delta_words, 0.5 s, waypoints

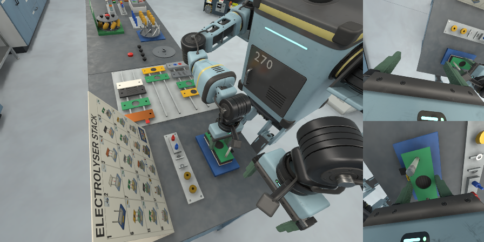R 180 557 357, 0 100 0, -94 0 -35, 55. L 211 393 112, 0 100 0, -36 0 93, 110. Base. Camera 619, 4 76 64, 100 -6 0

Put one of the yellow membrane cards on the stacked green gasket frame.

R up 3 away 1 tipaway 0 open 15 L right 0 B500500500
